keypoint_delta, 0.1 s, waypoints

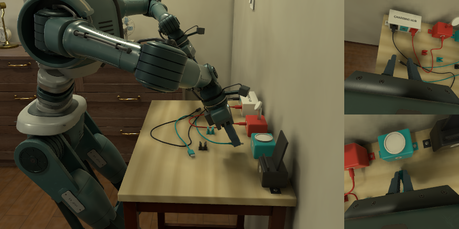R 172 457 917, 44 90 -3, -6 -1 -100, 10. L 95 361 1264, 52 85 -9, -15 -1 -99, 30. Base. Camera 496, -1 38 93, 100 2 0

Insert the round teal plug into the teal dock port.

R507500500500500490501500509 L500500499500500501499500501 B500500500
